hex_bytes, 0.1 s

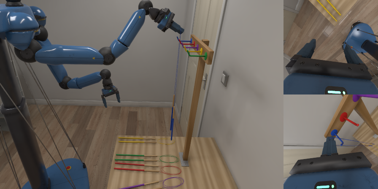R 214 175 1064, 87 50 -1, -40 68 -62, 0. L -202 713 1199, 16 99 -4, -85 12 -51, 94. Base. Camera 974, 1 47 88, 100 -2 0

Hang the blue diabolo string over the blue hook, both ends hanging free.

7C67E78498047E872DFEF800800800800800800000800800800
